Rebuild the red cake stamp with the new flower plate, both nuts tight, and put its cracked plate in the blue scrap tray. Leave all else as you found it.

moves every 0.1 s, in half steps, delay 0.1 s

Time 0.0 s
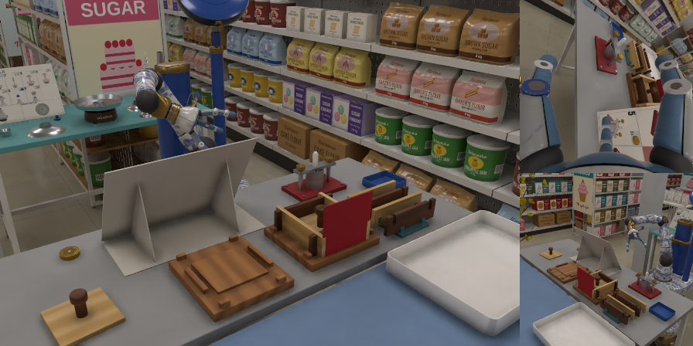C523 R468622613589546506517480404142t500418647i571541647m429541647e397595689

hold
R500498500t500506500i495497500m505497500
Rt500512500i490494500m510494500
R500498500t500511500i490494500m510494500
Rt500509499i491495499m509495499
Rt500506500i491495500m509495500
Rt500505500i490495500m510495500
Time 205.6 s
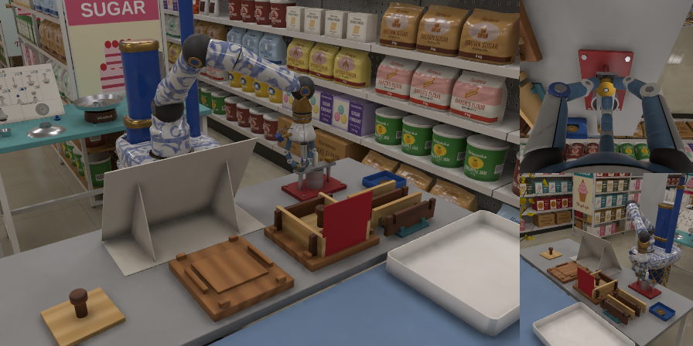C523 R532645601500600500502500600022t500481646i516510646m484511646e457552599

R500500500500606502500t500518491i478487486m520486487
R500500500500608502500t500520490i476486484m522484485
R500500500500610502500e507486526
R498500500500608500500
R498500500500610500500
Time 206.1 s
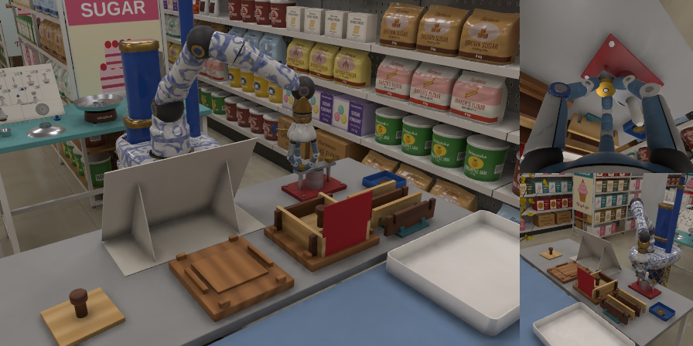C523 R533645601500600500586500551022t500481646i516510646m484511646e459547607

R498500500502608502500
R500500500502610502500
R498502500500610502500
R498502500500610500500
R498502500500608500500
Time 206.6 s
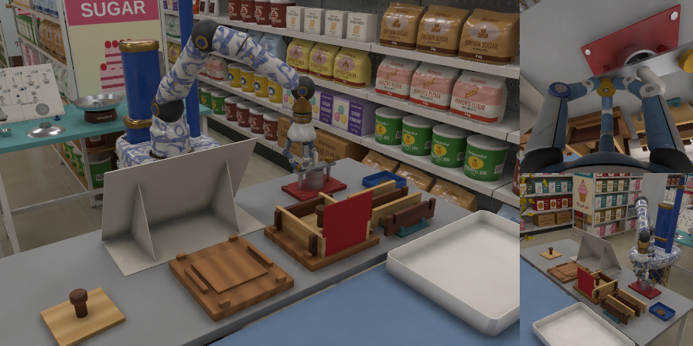C523 R533645601500600500588500452022t500481646i516510646m484511646e462544615

R498502500502610502500
R498502500502606502500i476485484m521483485e508496516
R498502500500584502500
R498502500500562500500
R498502502500552500500
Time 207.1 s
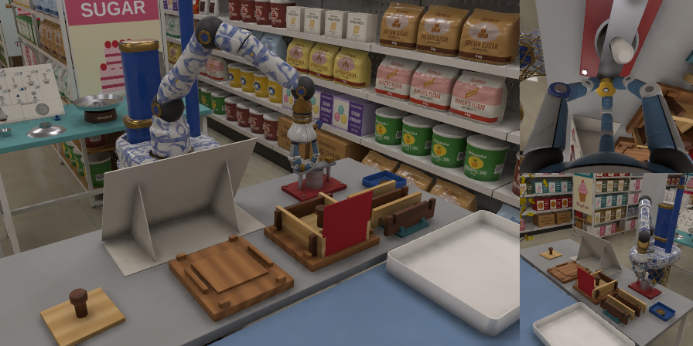C523 R533645601500600500517500401022t500481646i516510646m485510645e464543620

R498502502500550500500
R498502502500550502500
R498502502500550502500
R500502502500550500500
R500502502500550500500t500520489m520482485
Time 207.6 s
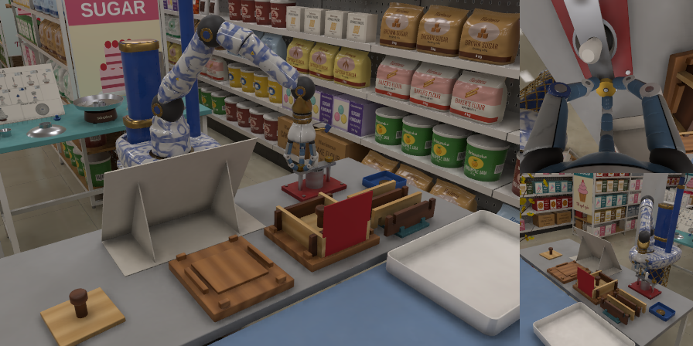C523 R533645601500600500474500403022t500481646i516510646m485511645e465542624

R498502502502548500500
R500502502500548502500
R500502502500550502500
R500502502500550500500
R500502502500550500500
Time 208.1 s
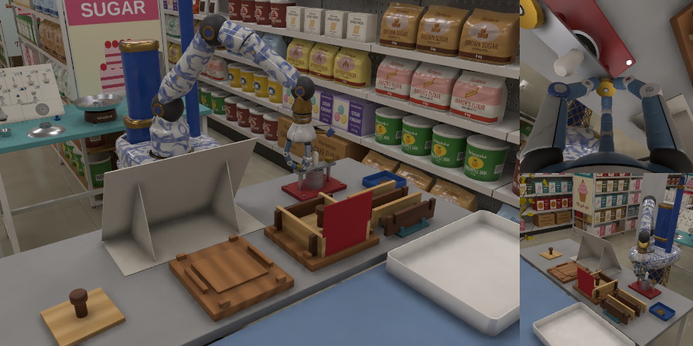C523 R532645601500600500433500426022t500481646i516510646m484510645e466542627

R500502502500550502500
R500502502502550502500
R500502502500548500500
R500502502500550500500
R500502502500550500500
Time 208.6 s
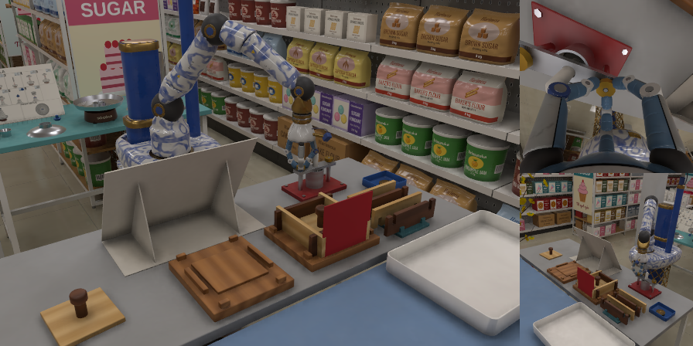C523 R532645601500600500405500469022t500480646i516509646m484510645e468542630

R500502500500550500500
R500502500500550502500m519482486
R502502500500550502500e504504502
R502502500500546500500
R500502500500530500500i475488485m518480486
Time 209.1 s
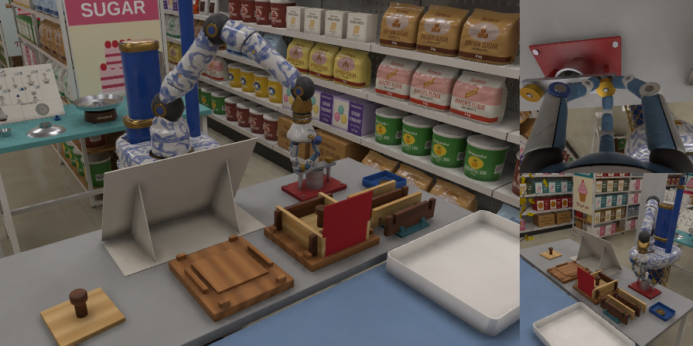C523 R532645601500600499400500510022t500480646i517507646m485511645e468542632

hold
Ri474490484m516478486
hold
Rt500516492i480492489m515486490
R502502498500496500500t500506497i493497497m504494497
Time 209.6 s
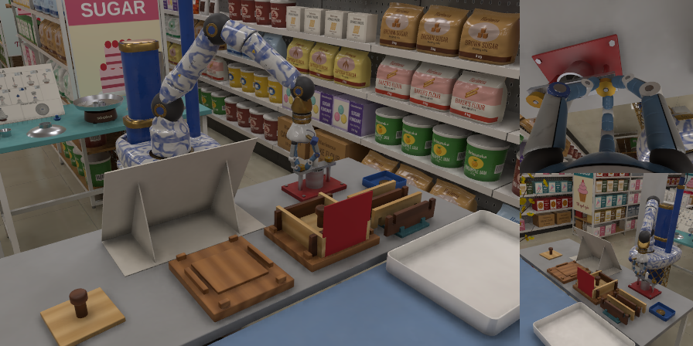C523 R532645601500600499401500515022t500480646i518507646m486512645e468542632

R500502498500492500500t500499500i501500500m499500500
R500500498m499500500
R500498498t500498500i501500500m499500500
R498494498t500498500i501501500m498500500
R498488498t500497500i502501500m498501500
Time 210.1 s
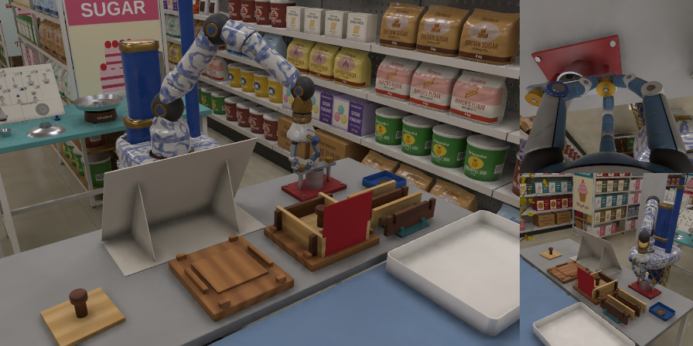C523 R532644601500600499401500511028t500477646i520508646m483513646e468542632

R498478498500498500500t500498500m498501500
R500464502500498498500t500498500i503502500m497501500
R501444522498494488500t500493500i507506500m492503500
R503426544495490478500t500487501i511509501m487505501
R504414566491486468500t500483501i514510501m483507501
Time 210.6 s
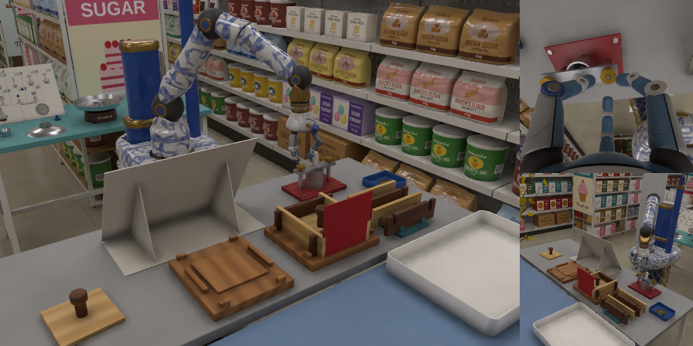C523 R533630607512599497401512506050t500466647i529516647m473517646e459535636

R506416578489484460500t500483500i515510500m483508500
R506424578487484460500m488506500
R504444566489486466500
R505482542493490480500
R502514518496496492500
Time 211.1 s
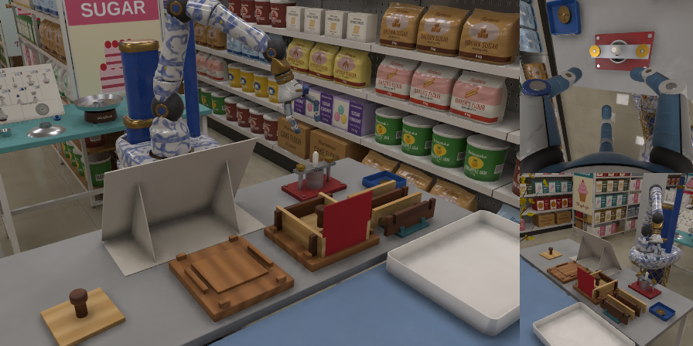C523 R535616623540591491408539492080t500452646i542524646m459524646e437526646

R502518504
hold
hold
R500500500
hold
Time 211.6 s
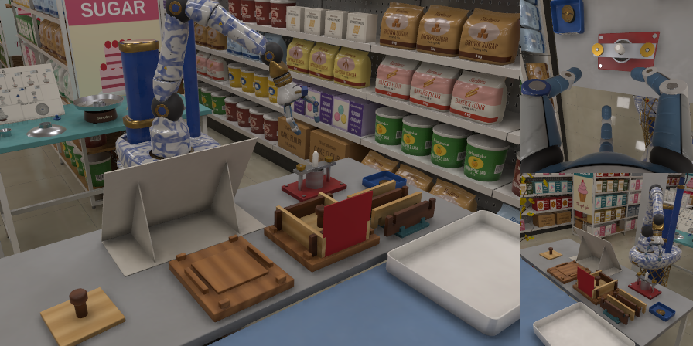C523 R535618623541591491409540491080t500452646i542524646m459524646e438526646

hold
hold
hold
hold
hold
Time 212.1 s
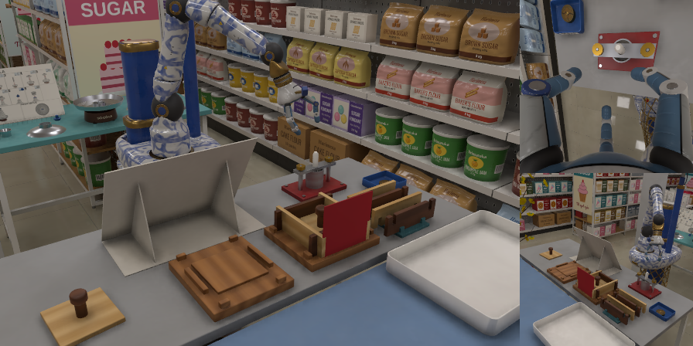C523 R535618623541591491409540491080t500452646i542524646m459524646e438526646

done
